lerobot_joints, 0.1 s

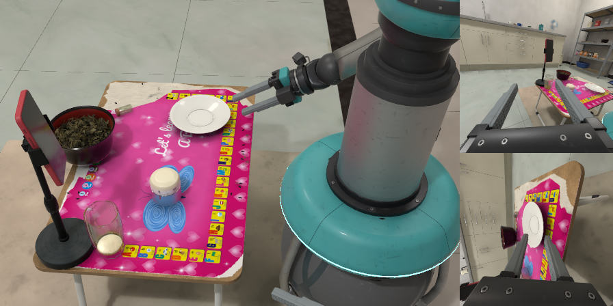R joints -27 1 12 72 -37 17 -53, 278 -250 369, 86 -3 -51, -51 1 -86, 34. L joints -35 31 27 58 -29 77 -119, 210 406 545, 90 -43 -7, -41 -89 19, 80. Torso joints 20. Camera 228 704 1125, 6 -72 -69, -100 -8 0
{"right_j1.pos": -26.8, "right_j2.pos": 1.2, "right_j3.pos": 11.8, "right_j4.pos": 72.4, "right_j5.pos": -37.2, "right_j6.pos": 17.3, "right_j7.pos": -53.1, "right_grip.pos": 43, "left_j1.pos": -34.7, "left_j2.pos": 30.6, "left_j3.pos": 26.5, "left_j4.pos": 58.2, "left_j5.pos": -29.1, "left_j6.pos": 77.5, "left_j7.pos": -119.3, "left_grip.pos": 100, "t1.pos": 20.0}

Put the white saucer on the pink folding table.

{"right_j1.pos": -22.8, "right_j2.pos": 0.5, "right_j3.pos": 13.1, "right_j4.pos": 66.7, "right_j5.pos": -37.3, "right_j6.pos": 19.2, "right_j7.pos": -55.0, "right_grip.pos": 43, "left_j1.pos": -34.7, "left_j2.pos": 30.6, "left_j3.pos": 26.5, "left_j4.pos": 58.2, "left_j5.pos": -29.1, "left_j6.pos": 77.5, "left_j7.pos": -119.3, "left_grip.pos": 100, "t1.pos": 20.0}
